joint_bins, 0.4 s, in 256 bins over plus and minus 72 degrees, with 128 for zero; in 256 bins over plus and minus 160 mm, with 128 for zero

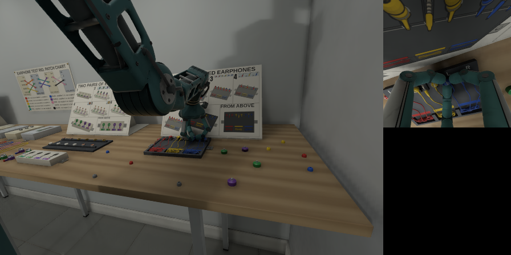R joints -55 28 71 28 -70 134, 334 441 9, 0 0 -100, 14 -99 0, 10, tips 0 -12 136, 12 7 136, -12 7 136. Torso joints 685. Base. Camera 195 -172 255, 20 93 -30, 97 -24 -10

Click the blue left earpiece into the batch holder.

126 125 135 118 132 148 0 128 128 128 128 128 128 128 128 128 128 128 128 128
